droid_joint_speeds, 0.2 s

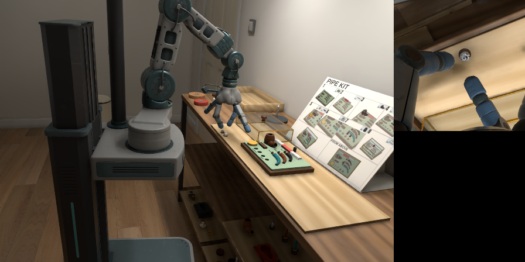R joints -83 70 4 130 0 46 -20, 360 228 54, 0 0 -100, 85 53 0, 25, tips 0 -22 158, 124 0 138, 0 22 157, -124 0 138. Torso joints 497. Base. Camera 99 -904 474, 12 92 -37, 99 -10 6

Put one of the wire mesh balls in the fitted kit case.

[0.00, 0.00, 0.02, 0.01, 0.00, -0.03, 0.00, 0.85, 0.000, 0.000, 0.000, 0.000, 0.000, 0.000, 0.000, 0.000, 0.000, 0.000, 0.000, 0.000, 0.000, 0.000, 0.000, 0.00]
